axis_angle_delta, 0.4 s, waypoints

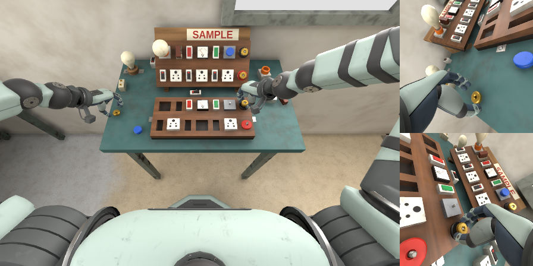R 505 -166 54, 0 -1 -100, 86 50 0, 22, tips 13 21 105, 20 55 105, 5 57 105, -8 34 55. L 488 323 34, 1 0 -100, -86 50 -1, 42, tips 12 -12 104, 20 -67 105, 5 -67 105, -8 -34 55. Base. Head 0 63. Camera 117 1 571, 45 0 -89, 0 -100 0

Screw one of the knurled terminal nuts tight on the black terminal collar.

right position: 0.0 0.0 -0.1; rotation: 0.00 0.00 -1.00 13.4; gripper: 0.4; thumb: 0.1 1.1 -0.3; index: 0.0 -0.7 -0.1; middle: 0.0 -0.6 -0.2; ring: 0.0 0.0 -0.1
left position: 0.0 0.0 0.0; gripper: 4.2; thumb: 0.0 0.1 0.0; index: 0.0 0.0 0.0; middle: -0.1 0.0 0.0; ring: 0.0 0.0 0.0
base: 0.0 0.0 0.0
